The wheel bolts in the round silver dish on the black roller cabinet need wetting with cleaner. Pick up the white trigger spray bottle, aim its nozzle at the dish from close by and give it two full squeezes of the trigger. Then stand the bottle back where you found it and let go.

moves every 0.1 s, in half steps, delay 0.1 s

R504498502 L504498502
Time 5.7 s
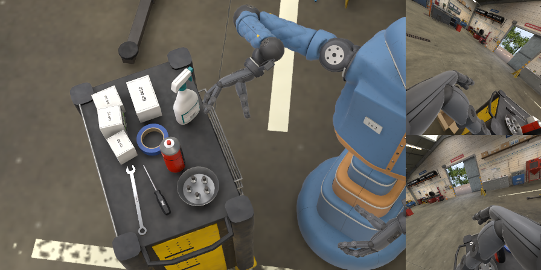C564 R483869446483557420401491514096t517487622i529606624m506607625r482607621e501889543 L569903366423544545542483589096t517513622i529394624m506393625r482393621e661943370

R504492502e496500494 L504492502
R504478502e494496489 L504478502e499482502
R505462503e491488481 L504460502e498466504
R505450503e489484473 L504450500e496454503
R504442502e486480465 L504444500e496450500
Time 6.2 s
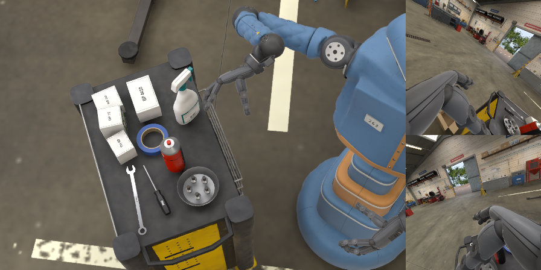C564 R484864446483557420401491514096t517487622i529606624m506607625r482607621e500887541 L569897366423544545542483589096t517513622i529394624m506393625r482393621e660939370

R503450499e490476473 L502450501e497454501
R503456499e494474484 L502456501e501458503
R504458502e496474485 L504460502e502460505
R504464502e499476488 L504464500e505464509
R503478499e500488491 L503480499e506478510
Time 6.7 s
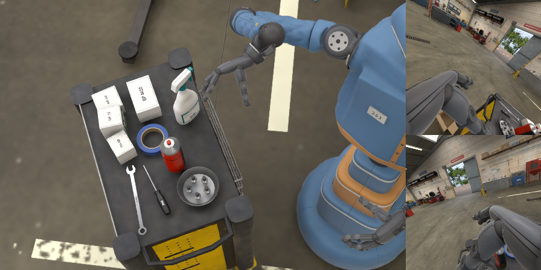C564 R483851446483557420401491514096t517487622i529606623m506607625r482607621e498880535 L569884366423545545542483589096t517513622i529394624m506393625r482393621e660926371

Re498500490
hold
R504498502
hold
Lr500501500
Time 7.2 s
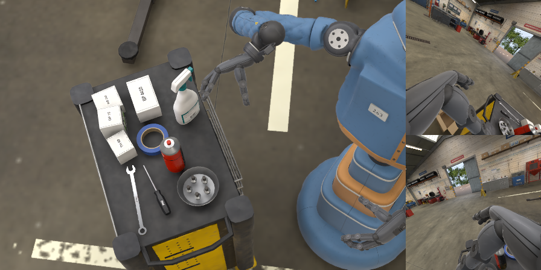C564 R483850446483558420401491514096t517487622i529606623m506607625r482607621e498879534 L569883366423545545542483589096t517513622i529394624m506393625r482393621e661923372

R501500507t500506502i499494501m500494500r501494500 L500500504t500496501i500504501m500505500r500505500
R496508514501502498500t500511502i499489501m500488500r501488500 L491510509
R491516524503506499500t500512501i499489501m500488500r501488500e507520512 L480522519499500502500i500504501m500505500r500505500
R483526536504508497500t500512500i499489500m500488500r501489500e510542507 L467534529t500495501m500500501
R474538550504510495500t500504500i500497500m500499500r500495500e514568502 L456544537t500498501i500502500m500502500
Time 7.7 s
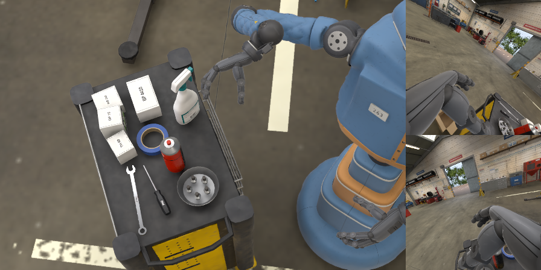C564 R481853450481559421402491517080t517499624i528594625m506595625r483595621e499881537 L565887369422544545542484589094t517509623i529398625m506398625r483399621e660925374

R469546561504512495500t500519500i499489500m500494500r500496500e522582501 L450554541
R469550567504512495500t500503500i500499500m500499500e531582510 L449558542501500503500
R469552570506512496500t500515499i499493500m500494499e538570522 L450556541e493522530
R471552570506512496500t500493500i500503500m500499500r500499500e542568520 L453556538e499514517
R472550569504512495500t500494500e541568511 L456554537498500504500e499512517
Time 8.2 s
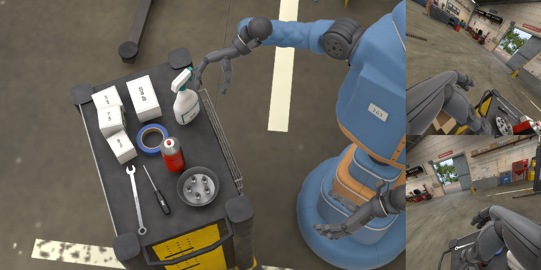C564 R472867467476563426404495527058t517513624i527586625m506589624r484590621e507901539 L550902379422543545543484589090t517507624i528400625m506400625r483400621e656932383

R473552567504512495500 L460552534500500504500e500510513
R471552566506514496500 L461550530500500504500e500506509
R470552568506516496500 L465548528499500506500e500504504
R470552568507516494500 L465546528500500509500e499510513
R471552566508518493500 L468544525501502512500
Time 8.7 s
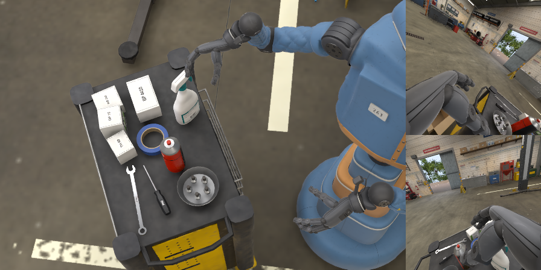C564 R463882486470567432408498538067t517505624i527589625m506589625r484589621e519918542 L539917388420540545544487589090t517507624i528400625m506400625r483400621e656935386

R472552564510522494500 L470540521499504515500
R472552564511524492500 L473538516499504517500
R473550562511528492500 L475536515500504520500
R475544557511530492500 L481530513500506520500
R480538548513528491500 L485522508500506520500
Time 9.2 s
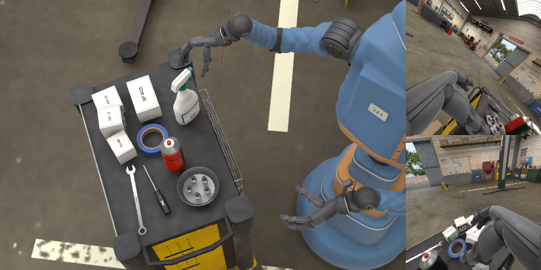C564 R454897504462575446418500558067t517505624i527589625m506589625r484589621e528924545 L530928393417527548549494587090t517507624i528400625m506400625r483400621e656939394

R486526535511522492500 L491516505500504518500
R493516525507516494500e501490512 L496510503500504513500
R498508514505510498500 L499504502500502509500
hold
L504498500
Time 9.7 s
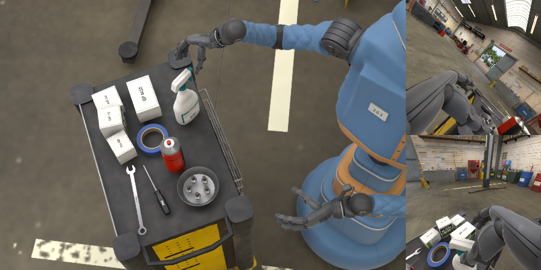C564 R450904511459581458429500570067t517505624i527589625m506589625r484589621e529923548 L527931395416517551552500585090t517507624i528400625m506400625r483400621e656941396

hold
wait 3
R506492501 L504494502
hold
L504496500
L504498500
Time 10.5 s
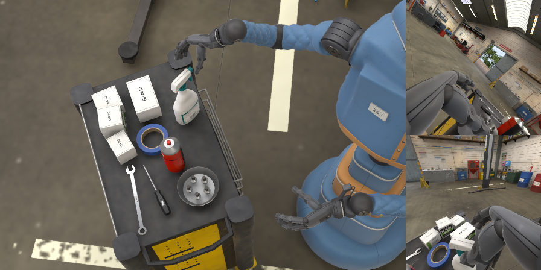C564 R450903511459581458429500570067t517505624i527589625m506589625r484589621e529923548 L527931394416517551552500585090t517507624i528400625m506400625r483400621e656941397

hold
Ri500499500m500498500r500499500
R503500499t500503500i500496500m500495500r500495500
R499506497
R493516492i500496500m500495500r500495500
R486526487500498500500t500503500i500496500m500495500r500495500
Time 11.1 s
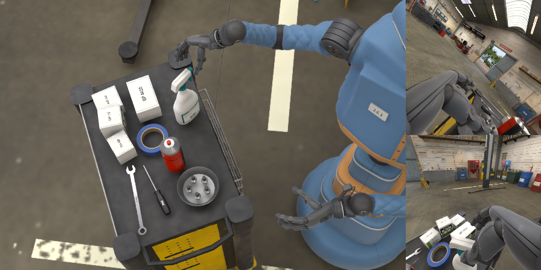C564 R450905511459581458429500570061t517507624i527585625m506585625r484585621e529923547 L528931394416517551552500585090t517507624i528400625m506400625r483400621e656941397

R482534483t500503500i500496500m500495500r500495500
R478540481i500496500m500495500r500495500
R480538482498498499500t500503500i500495500m500495500r500495500
R483532483t500503500i500495500m500495500r500495500
R488522488t500504500i500495500m500495500r500495500
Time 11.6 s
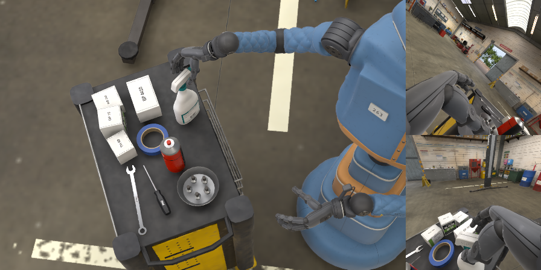C564 R444915506460581457427501569051t517511624i526579625m506577625r485578621e531926545 L528931394416517551552500585090t517507624i528400625m506400625r483400621e656941397

R494514493t500504500i499495500m500495500r500495500e501500503
R499506497t500504500i499494500m500495500r500495500
Rt500505500i499494500m500495500r500495500
Rt500505500i499494500m500495500r500495500
Rt500506500i499494500m500495500r500495500
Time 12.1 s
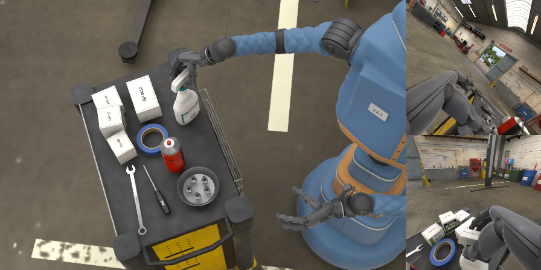C564 R442918504460581457427501569037t517517624i526571625m506570625r485570621e531927545 L528931394416517551552500585090t517507624i528400625m506400625r483400621e656941397

Rt500506500i499494500m500495500r500495500
Rt500506500i499494500m500495500r500495500
Rt500506500i499493500m500500499r500495500
Rt500506500i499493500m500502500r500495500
Rt500504499i500496499m500498500r501494500
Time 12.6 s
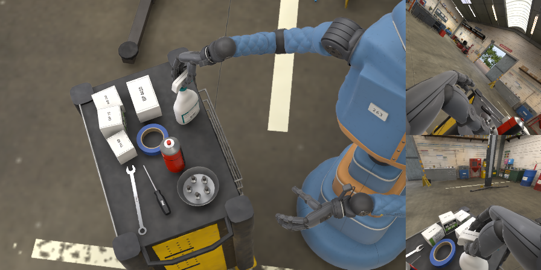C564 R442918504460581457427501569022t517525624i525563626m506565624r486562621e531927545 L528931394416517551552500585090t517507624i528400625m506400625r483400621e656941397

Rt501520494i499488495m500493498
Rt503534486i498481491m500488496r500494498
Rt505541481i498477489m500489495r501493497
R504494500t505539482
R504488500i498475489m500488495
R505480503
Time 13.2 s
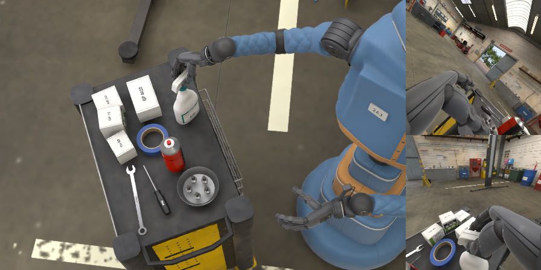C564 R442918504460581457427501569018t517528623i525561625m506563624r486559621e531927545 L528931394416517551552500585090t517507624i528400625m506400625r483400621e656941396

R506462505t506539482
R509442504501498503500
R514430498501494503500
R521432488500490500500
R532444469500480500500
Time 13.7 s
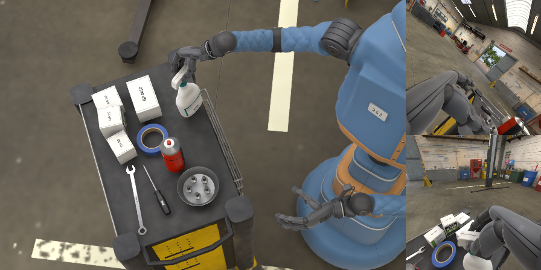C564 R443910504461581456426500567018t516528623i525561625m506563624r486558621e527923545 L528931394416517551552500585090t517507624i528400625m506400625r483400621e656941396

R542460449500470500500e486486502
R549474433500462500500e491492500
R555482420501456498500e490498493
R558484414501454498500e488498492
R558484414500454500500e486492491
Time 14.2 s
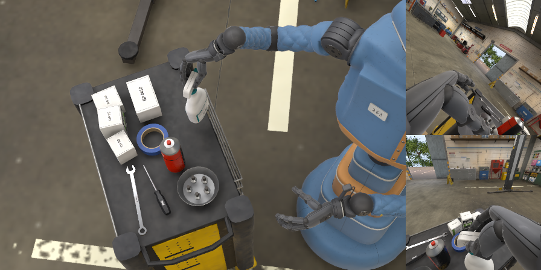C564 R454902489475581447410500543018t515528623i525561625m506563624r486558621e523921544 L528931394416517551552500585090t517507624i528400625m506400625r483400621e656941396

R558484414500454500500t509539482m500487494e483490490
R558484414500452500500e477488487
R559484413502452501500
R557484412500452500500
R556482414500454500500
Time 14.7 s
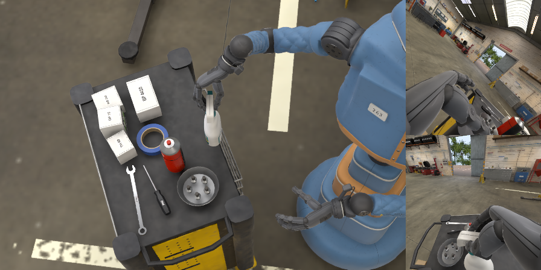C564 R470899465500581442400500500018t517528623i525561625m506563624r487557621e518918541 L528931394416517551552500585090t517507624i528400625m506400625r483400621e656941397

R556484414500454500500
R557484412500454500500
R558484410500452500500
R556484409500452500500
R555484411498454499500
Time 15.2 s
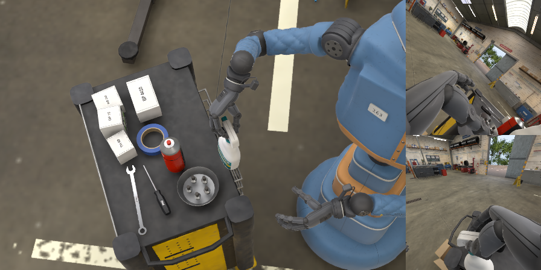C564 R486897440525581448410501457018t517528623i525561625m506563624r487557621e509911533 L528931394416517551552500585090t517507624i528400625m506400625r483400621e656941397

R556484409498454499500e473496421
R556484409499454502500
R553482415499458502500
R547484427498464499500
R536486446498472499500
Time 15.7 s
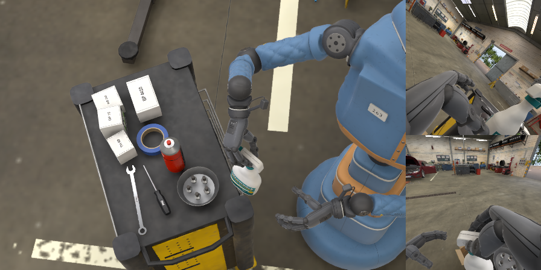C564 R501895417545581463435501424018t517528623i525561625m506563624r487557621e502908512 L528931394416517551552500585090t517507624i528400625m506400625r483400621e656941397

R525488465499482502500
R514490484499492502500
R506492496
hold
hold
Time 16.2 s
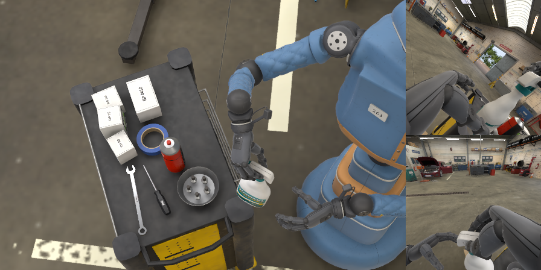C564 R506894409550581470448501415018t517528623i525561625m506563624r487557621e502908502 L528931394416517551552500585090t517507624i528400625m506400625r483400621e656941397

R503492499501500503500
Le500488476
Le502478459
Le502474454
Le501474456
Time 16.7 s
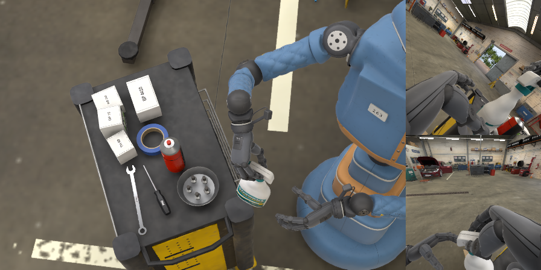C564 R506894408550581470448501415018t517528623i525561625m506563624r487557621e502908502 L528931394416517551552500585090t517507624i528400625m506400625r483400621e657939393

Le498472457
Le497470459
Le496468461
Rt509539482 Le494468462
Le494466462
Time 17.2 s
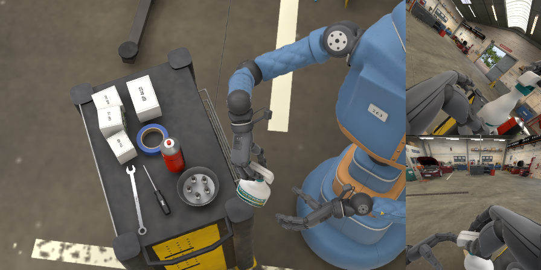C564 R506894408550581470448501415018t517528623i525561625m506563624r487557621e502908502 L528931394416517551552500585090t517507624i528400625m506400625r483400621e657932382

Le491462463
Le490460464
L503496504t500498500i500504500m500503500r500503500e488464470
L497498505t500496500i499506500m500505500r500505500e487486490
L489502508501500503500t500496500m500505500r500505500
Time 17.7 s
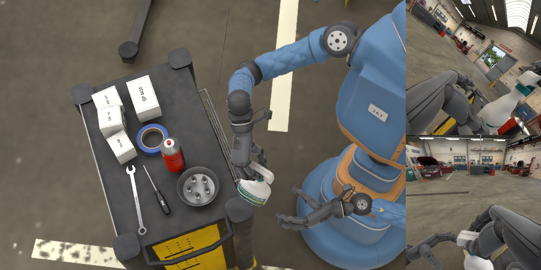C564 R506894408550581470448501415018t518528624i525562625m506562624r487556620e502908502 L528931395416517551552500585089t517506624i528401625m506400625r483400621e655923373

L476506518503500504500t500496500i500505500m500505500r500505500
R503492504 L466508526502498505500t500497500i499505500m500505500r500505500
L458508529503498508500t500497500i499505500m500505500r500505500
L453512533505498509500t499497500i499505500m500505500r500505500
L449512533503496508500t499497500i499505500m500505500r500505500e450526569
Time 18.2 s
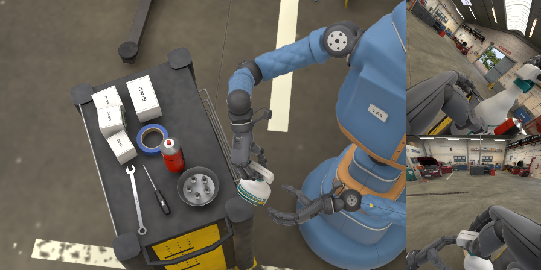C564 R506894408550581470448501415018t518528624i525562625m506562624r487556620e502908502 L519933399415513551552501586074t517500624i527410625m506409625r483408621e648928381

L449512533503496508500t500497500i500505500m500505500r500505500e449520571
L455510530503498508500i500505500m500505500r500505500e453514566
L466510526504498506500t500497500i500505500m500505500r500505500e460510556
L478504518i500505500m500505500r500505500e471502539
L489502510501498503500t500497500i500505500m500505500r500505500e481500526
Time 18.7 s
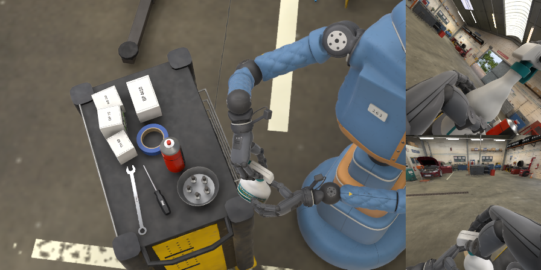C564 R506894408550581470448501415018t518528624i525562625m506562624r487556620e502908502 L506937407413505550550502587063t517496624i527418625m506416625r484416621e636934399

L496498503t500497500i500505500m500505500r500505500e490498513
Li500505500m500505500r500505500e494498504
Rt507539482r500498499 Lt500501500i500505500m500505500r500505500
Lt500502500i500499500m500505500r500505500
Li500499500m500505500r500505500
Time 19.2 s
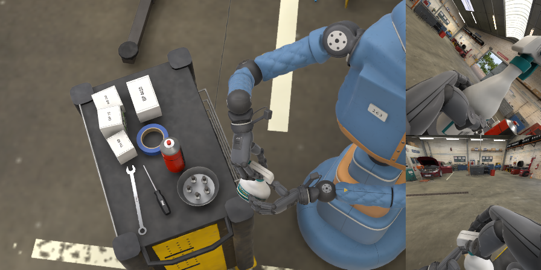C564 R506894408550581470448501415018t518528624i525562625m506562624r487556620e502908502 L503938409413504549549502587054t517494624i526424625m506424625r485423621e634934402

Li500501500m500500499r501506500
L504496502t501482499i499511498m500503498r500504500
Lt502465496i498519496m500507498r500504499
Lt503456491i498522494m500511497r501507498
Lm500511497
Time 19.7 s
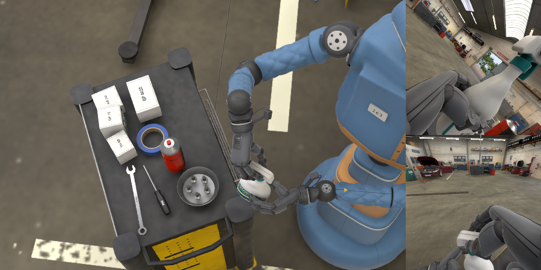C564 R506894408550581470448501415018t518528623i525562625m506562624r487556621e502907502 L503938409413504549549502587051t517494624i526427624m506426624r485427621e633934402

Lt503457490i498524493m500513496
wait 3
R504498500500500500500t504528490i499482493m500491496r500498499
R504500500t501509498i500494498m500497499r500499500 L504498500
Rt500499500i500501500m500501500r500501500 L504498502
R504498502t500499500i500501500m500501500r500502500 L504496502
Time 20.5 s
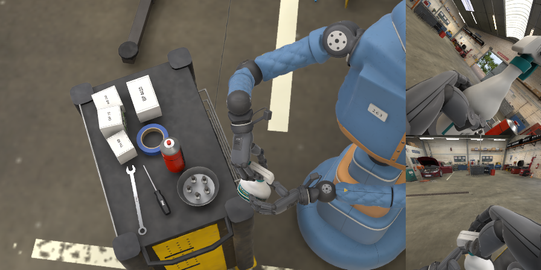C564 R506895408551581470448501415019t517527624i525562625m506563624r487556621e502908502 L503938409413504549549502587050t516493624i526427624m506427624r485427621e634934402

Rt500499500i500502500m500502500r500503500 L505496503
R504498502t500498500i500502500m500502500r500503500 L505496503
Rt500495499i501507499m500506499r499506499 L504496500499500497500
R504496502t500490499i501511499m500511500r498519500 L504498495496500494500
R504490502t500486499i501515500m500515500r498525499 L507500490492500489500
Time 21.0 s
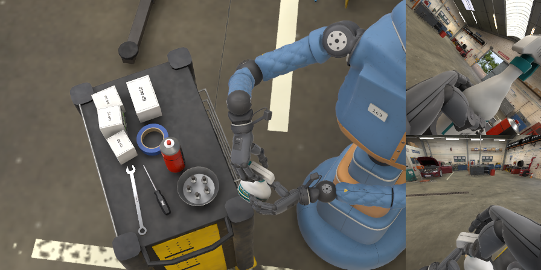C564 R506895408550581470448501415030t517522623i525568625m506568624r486562621e502908502 L504939409413506549549501587050t515493624i526428624m506427624r485427621e634934402

R504484502t500485500i502516500m500517500r498517500 L510502487488500483500t507456490i498522493
R505476504499504497500t500485500i502517500m500518500r499516500 L513508482484500477500
R504472506498510495500t500487501i501515500m500515500r499513500 L513512477484500473500e492452441
R501478512494520489500t500492500m500509500 L513514477484500473500e491456454
R499490517491528482500 L513512482482502472500e489458462
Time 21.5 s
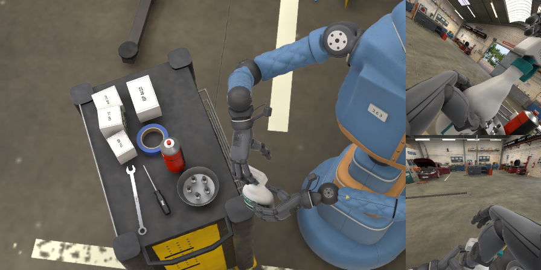C564 R506890409551579466443501418076t517500624i528593625m506593625r483592621e501906502 L506944404416529546549503587050t515494624i526428624m506427624r485427621e633925388

R498506523489536477500 L513512482482502472500e487454463
R495516524488542474500 L514512480484500473500e483448466
R494524522487544472500 L513514477484500473500
R495528520487546472500e539552534 L512512479482500472500
R496532518487546472500e545556526 L512514479482500472500
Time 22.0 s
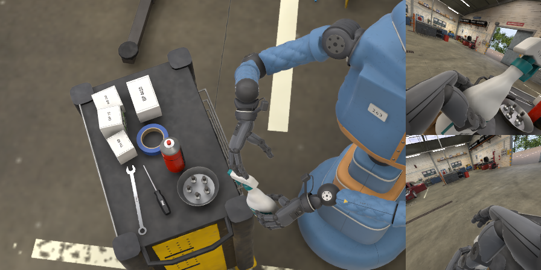C564 R503894414550561439418510443080t517499623i528595625m506595624r483595621e506915513 L509951398428557539550504586050t516494624i526428624m506427624r485427621e630913379

R495534515487544472500e550556521 L512512479484500473500
R493538514487544472500e555556515 L513512477484500473500t507456490m500512497r500507499
R493544514489546473500 L512512479483500474500
R496548514489546473500 L511512481484500477500e480480506
R498552510486544474500 L509508485488500479500e486494511
